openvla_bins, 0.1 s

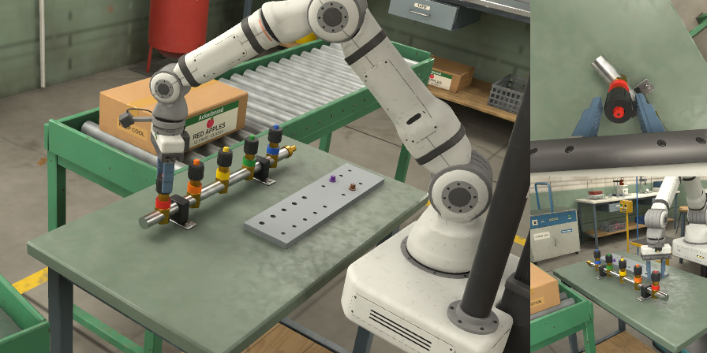R -217 11 1580, -12 89 44, -32 -46 83, 43. Base. Camera 866, 12 -89 -45

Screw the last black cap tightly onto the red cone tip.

128 128 128 133 94 111 100 128 128 128
